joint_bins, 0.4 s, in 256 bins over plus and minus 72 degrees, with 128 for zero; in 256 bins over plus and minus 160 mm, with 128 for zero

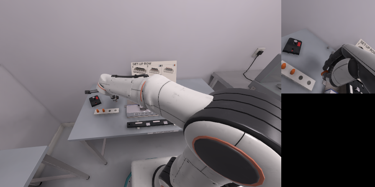R joints -38 -3 117 -54 44 54, 545 278 955, 11 0 -99, 99 1 11, 3, tips 22 54 176, 33 80 178, 9 77 178, -14 60 82, -31 58 74. Torso joints 383. Base. Head -6 42. Camera 24 149 1457, 74 -8 -67, -10 -99 0

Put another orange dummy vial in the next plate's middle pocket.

149 118 132 147 118 101 0 127 127 129 128 128 128 128 128 128 128 128 130 128 128 129 128 128 128 128 128 128
